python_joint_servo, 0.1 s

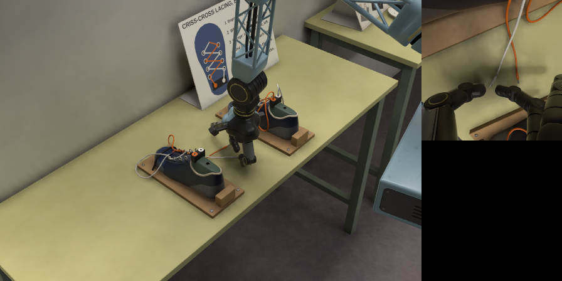R joints 6 60 -5 113 -4 -1 33, 642 -125 18, 12 -9 -99, 79 -60 15, 17, tips 0 -23 158, 30 124 157, 0 17 160, -30 123 159. Torso joints 693. Base. Camera 60 969 1087, 41 -66 -63, -86 -52 -2
arm.servo_j([0.107, 1.053, -0.084, 1.964, -0.071, -0.011, 0.573])
arm.gripper.move(0.017)
arm.move_thumb(0.000, -0.023, 0.158)
arm.move_index(0.030, 0.124, 0.157)
arm.move_middle(0.000, 0.017, 0.160)
arm.move_ring(-0.030, 0.123, 0.159)
torso.move(0.693)
base.move(0.000, 0.000, 0.000)

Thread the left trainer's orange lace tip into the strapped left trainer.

arm.servo_j([0.178, 0.974, -0.024, 1.986, -0.200, 0.045, 0.436])
arm.gripper.move(0.013)
arm.move_thumb(0.000, -0.019, 0.158)
arm.move_ring(-0.030, 0.125, 0.156)
